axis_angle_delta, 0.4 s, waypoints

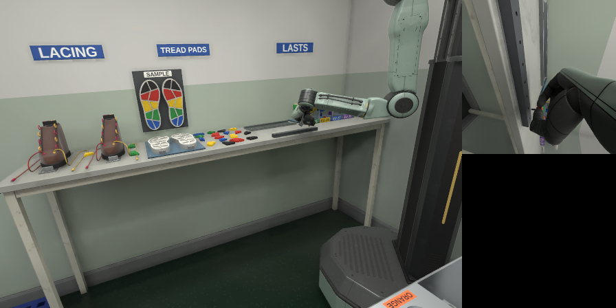R 387 -192 861, -44 -65 -62, 80 -60 6, 0, tips 23 42 128, 24 67 131, 8 53 81, -13 50 73. Base. Camera 292 1085 1111, 38 -87 -31, -92 -38 -7

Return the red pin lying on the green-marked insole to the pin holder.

position: 0.0 0.0 -0.2; rotation: 0.83 -0.56 -0.01 9.8; gripper: 0.0; thumb: 0.0 0.2 -0.1; index: 0.1 -0.2 -0.2; middle: 0.0 0.0 0.0; ring: 0.0 0.0 0.0
base: 0.0 0.0 0.0
